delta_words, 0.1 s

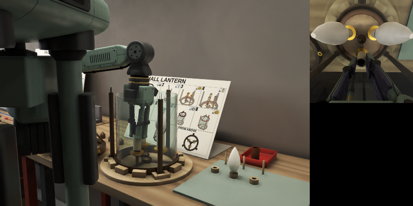R -55 244 847, -5 100 -5, 78 0 -63, 24. Base. Camera 367, 0 18 98, 100 0 0

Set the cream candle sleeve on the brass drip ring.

R down 7 tipaway 0 close 4 B500500500
